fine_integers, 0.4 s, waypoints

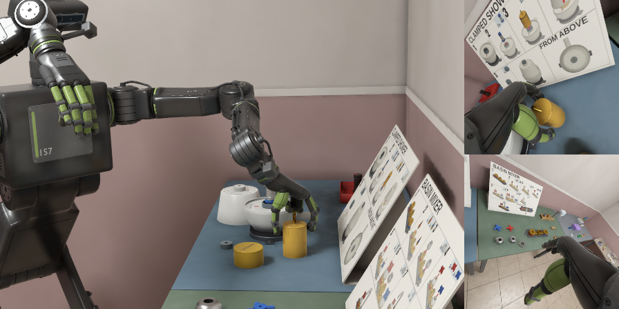R 520 -158 375, 0 0 -100, 100 0 0, 96, tips 15 -12 123, 21 106 124, 4 106 125, -13 107 122, -28 104 102. L 579 340 67, -1 0 -100, -40 -92 0, 68, tips 15 -5 124, 24 -88 125, 6 -88 125, -10 -40 66, -21 -39 60. Base. Camera 1690 -722 586, -76 61 -22, 63 78 -4
52050,-15835,37481,-22201,-22203,43,9600,1496,-1202,12307,2111,10564,12424,396,10632,12533,-1254,10668,12163,-2814,10435,10223,57863,33994,6661,-30739,6406,101,6771,1526,-537,12399,2351,-8819,12524,598,-8796,12516,-988,-4042,6559,-2101,-3906,5952,0,0,0

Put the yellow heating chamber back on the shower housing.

52025,-15869,37492,-22205,-22208,21,9600,1492,-1200,12307,2112,10562,12425,393,10631,12533,-1256,10666,12164,-2816,10434,10224,57852,33951,6207,-30742,6404,74,4995,1526,-1837,12399,2351,-7619,12524,598,-7596,12516,-998,-4088,6427,-2144,-3908,5888,-7,6,-2
